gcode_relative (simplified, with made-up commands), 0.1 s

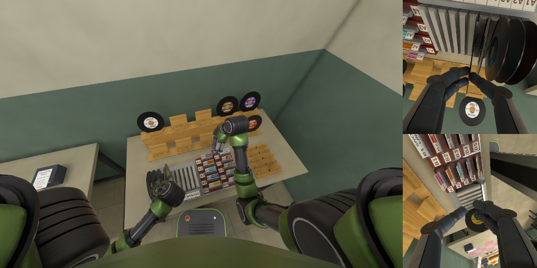R 441 -79 324, -25 28 -93, -97 -8 24, 12, tips 0 -15 145, 12 14 147, -12 14 147. L 303 185 224, 54 4 -84, -24 96 -11, 0, tips 0 6 145, 12 -7 146, -12 -8 147. Base. Camera 103 -1 974, 56 -1 -83, -2 -100 0

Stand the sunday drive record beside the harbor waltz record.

T1 G91 G1 X0.0 Y0.0 Z0.0 A0.0 B0.0 C0.0 S11.2
T2 G91 G1 X-1.3 Y-2.1 Z-9.3 A0.4 B0.4 C-0.5 S0.3
T2 M100 (middle) 0.0 1.1 -0.3
